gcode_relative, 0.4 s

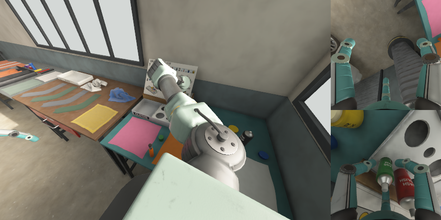R 296 -698 76, 0 0 -100, 95 32 0, 50, tips 0 -33 146, 28 16 146, -28 16 147. L 550 46 347, 0 0 -100, 0 -100 0, 142, tips 0 82 147, 71 -41 147, -71 -41 147. Base. Head -60 42. Camera 69 -76 665, 37 -64 -67, -87 -50 0

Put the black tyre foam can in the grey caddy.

T1 G91 G1 X0.4 Y0.3 Z23.8 A0.0 B0.0 C0.0 S69.2
T1 M100 (thumb) 0.0 -10.0 0.0
T1 M100 (index) 7.4 4.9 0.3
T1 M100 (middle) -7.7 4.7 -0.1
